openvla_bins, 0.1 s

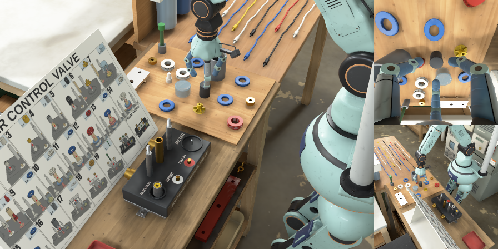R 55 -144 1538, -1 71 70, -84 38 -39, 56, tips 0 -36 147, 31 18 147, -31 18 146. Base. Camera 1067, 1 -71 -71

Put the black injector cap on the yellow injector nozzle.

128 132 131 128 128 128 84 128 128 128 128 128 128 128 128 128 128 128 128
